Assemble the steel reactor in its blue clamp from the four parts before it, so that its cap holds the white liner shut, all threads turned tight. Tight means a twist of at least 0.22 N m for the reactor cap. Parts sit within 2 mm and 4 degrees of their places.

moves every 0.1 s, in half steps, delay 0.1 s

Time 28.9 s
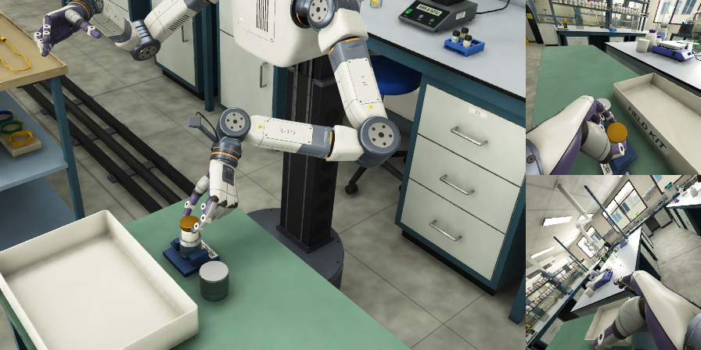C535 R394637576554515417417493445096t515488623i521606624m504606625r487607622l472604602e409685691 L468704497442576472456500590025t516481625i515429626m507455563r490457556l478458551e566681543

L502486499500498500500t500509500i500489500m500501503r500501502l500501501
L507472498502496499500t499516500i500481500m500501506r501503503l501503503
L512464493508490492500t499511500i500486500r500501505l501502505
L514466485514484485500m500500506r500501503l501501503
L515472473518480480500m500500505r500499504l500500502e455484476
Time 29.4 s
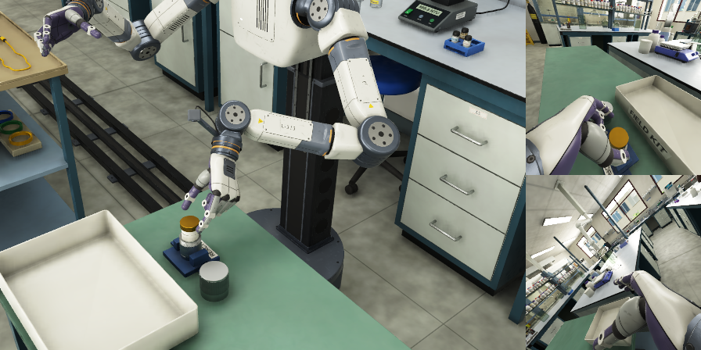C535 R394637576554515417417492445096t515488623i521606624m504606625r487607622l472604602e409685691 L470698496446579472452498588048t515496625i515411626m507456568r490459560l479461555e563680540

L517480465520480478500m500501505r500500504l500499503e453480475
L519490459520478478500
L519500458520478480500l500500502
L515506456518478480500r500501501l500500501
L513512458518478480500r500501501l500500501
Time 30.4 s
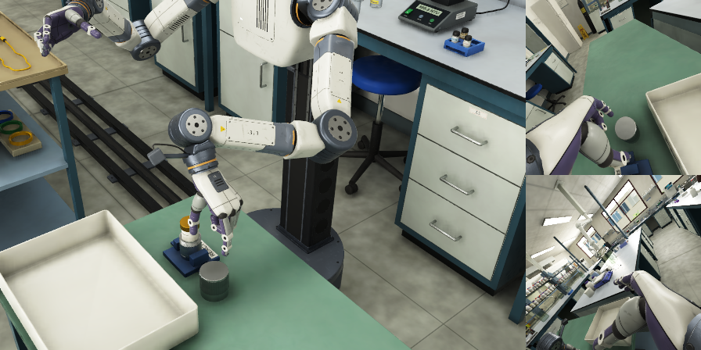C535 R394637576554515417417493445096t515488623i521606624m504606625r487607622l472604602e409685691 L479701476489599491421496561048t515496625i515410626m507457574r490460566l479461559e535671533

L503526480514484485500
L503520488509488488500
L502514494504492493500
L501508498501496496500
L500502500
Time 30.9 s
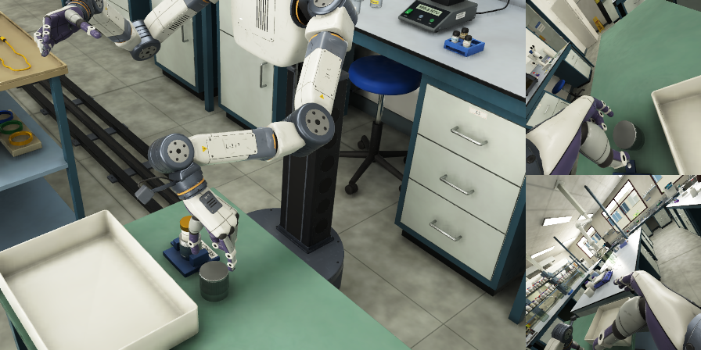C535 R394637576554515417417493445096t515488623i521606624m504606625r487607622l472604602e409685691 L481707472500600500414500551048t515496625i515410626m507457574r490460566l479461559e526668533

hold
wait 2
Li500499500m500500501
Lt500503500i502495500m499499512
Lt500509500i505489500m498486534
Lt500513499i506489500m499456547
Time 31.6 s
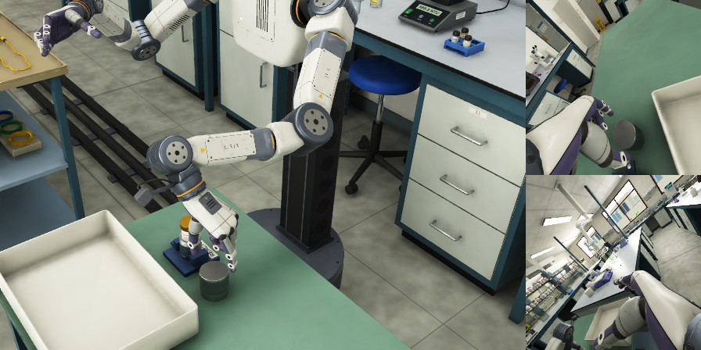C535 R394637576554515417417493445096t515488623i521606624m504606625r487607622l472604602e409685691 L481707472500600500414500551056t515500625i517404626m505455591r490460566l479461559e526669533

Lt500512498i506490498m501443535
Lm502455515
Lm501476501
Li501496499
hold
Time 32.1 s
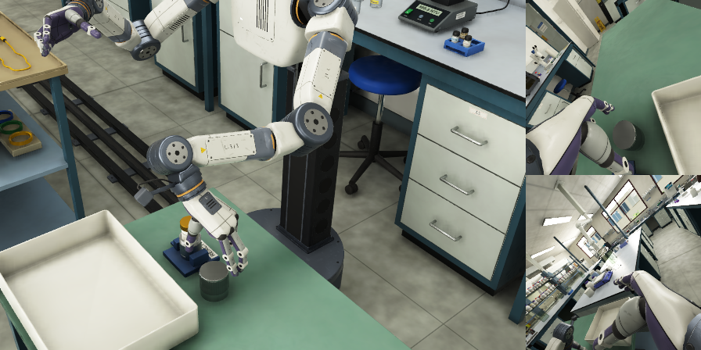C535 R394637576554515417417493445096t515488623i521606624m504606625r487607622l472604602e409685691 L481707472500600500414500551096t515512623i523398625m506395626r490460566l479461559e526669533

L500502500t500494502i501501500m500503500
L500516500t500484502i500512501m500512500
L501536498i500511500m500512500
L501542498i500507499m500511500
L500536500t500498499i500500499m500505500
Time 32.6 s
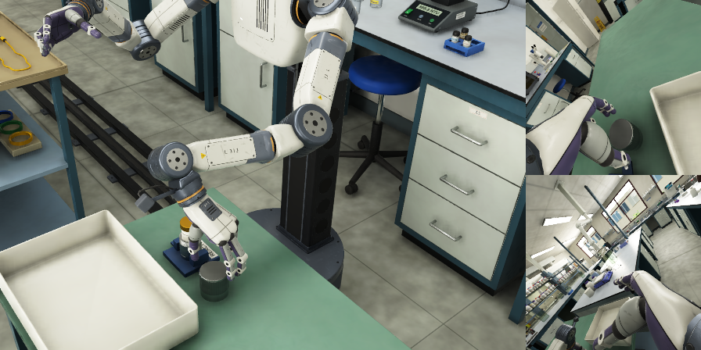C535 R394637576554515417417493445096t515488623i521606624m504606625r487607622l472604602e409685691 L481712472500600500414500551074t515497625i523408626m506407625r490460566l479461559e526670534

L500524500i501500500m500501500
L500514500t500493500i500504500m500503500r500500499l500500499
L500508500t500498500i500501500m500501500r500501500l500501500
Lt500501500i500501500m500501500r500500501
Lr500500501l500500501
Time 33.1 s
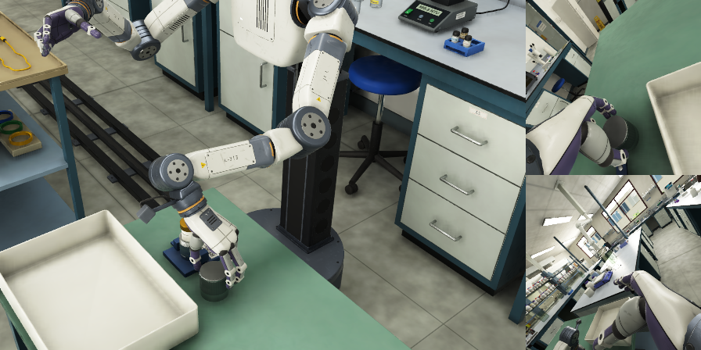C535 R394637576554515417417493445096t515488623i521606624m504606625r487607622l472604602e409685691 L481716472500600500414500551070t515495624i524410626m506410625r490460566l479461559e525672535

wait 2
Lt500490500i500509500m500509500
Lt500487500i500511500m500512500
Lt500488500i500511500m500512500
Lt500501500i500499500m501500500
Lt501488498i499504499m500505498r500500498l500500498
